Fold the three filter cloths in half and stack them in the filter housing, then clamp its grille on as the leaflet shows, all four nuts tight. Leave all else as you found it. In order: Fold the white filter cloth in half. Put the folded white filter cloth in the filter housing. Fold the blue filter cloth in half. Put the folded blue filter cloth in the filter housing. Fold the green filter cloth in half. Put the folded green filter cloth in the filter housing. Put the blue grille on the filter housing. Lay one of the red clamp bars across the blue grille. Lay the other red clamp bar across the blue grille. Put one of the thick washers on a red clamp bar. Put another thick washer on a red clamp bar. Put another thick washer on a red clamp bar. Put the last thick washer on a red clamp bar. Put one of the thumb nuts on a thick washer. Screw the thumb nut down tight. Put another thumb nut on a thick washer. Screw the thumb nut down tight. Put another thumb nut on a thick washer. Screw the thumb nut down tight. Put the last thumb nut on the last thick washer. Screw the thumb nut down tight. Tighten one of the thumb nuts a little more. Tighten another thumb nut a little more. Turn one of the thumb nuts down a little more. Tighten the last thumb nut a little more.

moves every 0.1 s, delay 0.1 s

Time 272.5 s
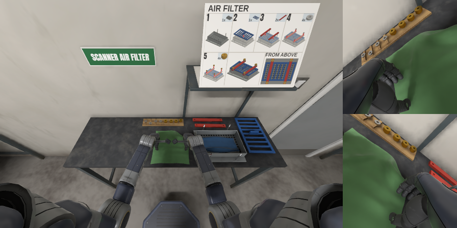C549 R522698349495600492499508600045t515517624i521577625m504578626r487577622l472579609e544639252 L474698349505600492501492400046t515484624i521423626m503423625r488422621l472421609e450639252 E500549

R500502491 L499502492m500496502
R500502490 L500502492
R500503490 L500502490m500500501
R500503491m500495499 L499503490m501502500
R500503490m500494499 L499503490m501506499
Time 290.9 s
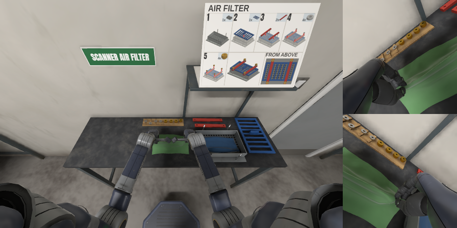C549 R522682348497600499500501600001t514549622i521563626m504569624r487561622l472563609e547640248 L474683347504600499501498400001t514457623i522446626m504435624r488446622l472444609e448640247 E500549

hold
hold
R500495499500498500500 L500495500501502500500
R500490499500496500500 L500490500501503501500
R500488500501496500500 L500488500501504501500
R501488500501496500500 L501488500501504500500
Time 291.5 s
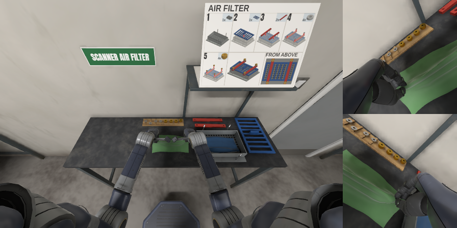C549 R522680348497600499496501600001t514549622i521563626m504569624r487561622l472563609e547640248 L474680347503600499498499400001t514457623i522446626m504435624r488446622l472444609e448640247 E500549

R500488499500496500500 L500488500500504500500
R500488500500497500500 L499488500500504500500
R500489500500496500500 L500489500500503500500
R500489499500496500500 L500489500501503500500
R501489499500496499500 L500488500501504500500
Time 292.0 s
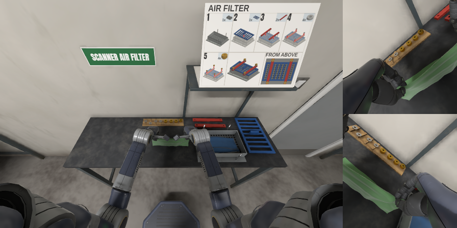C549 R522673349497600499488500599001t514549622i521563626m504569624r487561622l472563609e546639249 L474673348503600500490500400001t514457623i522446626m504435624r488446622l472444609e449640249 E500549

R500488499500496500500 L500488500500504500500
R500484498500493500500 L500484499500507500500
R500481497501490499500 L500481497500510501500
R500479497501489499500 L500479496501511501500
R500479497500489499500 L500479496500511501500
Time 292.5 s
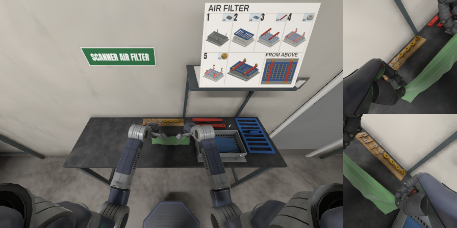C549 R522666348498600500476500597001t514549622i521563626m504568624r487561622l472563609e546639251 L474666348502600500478500402001t514457623i522446626m504435624r488446622l472444609e449639251 E500549

R500479497500489500500 L500479497500511500500
R500479497500489500500 L500479498500511500500
R500479496500489499500 L500479497500511501500
R500478496500489499500 L500479497500511501500
R501479497500489500500 L499479496500511501500
